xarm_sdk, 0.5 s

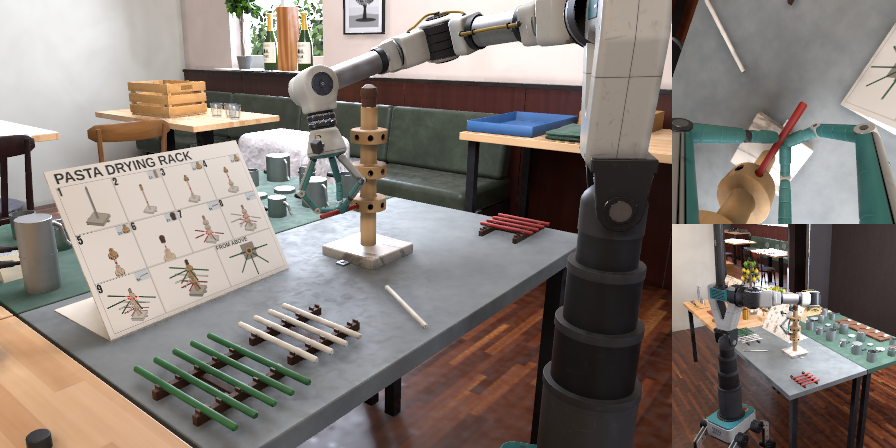R 510 -149 98, -19 8 -98, 89 -41 -21, 5, tips 0 -14 167, 5 4 167, -5 5 166. Base. Camera 172 1029 470, 27 -92 -29, -96 -28 -1
arm.set_servo_cartesian([510.0, -148.6, 97.8, -168.1, 0.3, 65.3])
arm.set_gripper_position(26)
arm.move_thumb(0.0, -14.3, 166.8)
arm.move_index(4.5, 4.3, 166.9)
arm.move_middle(-5.0, 4.6, 166.4)
base.move(0.0, 0.0, 0.0)

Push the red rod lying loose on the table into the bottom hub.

arm.set_servo_cartesian([509.4, -141.8, 122.6, -168.0, 0.2, 65.8])
arm.set_gripper_position(103)
arm.move_thumb(0.0, -21.7, 166.8)
arm.move_index(15.9, 10.4, 167.2)
arm.move_middle(-14.8, 9.5, 166.6)
base.move(0.1, -0.1, 0.0)
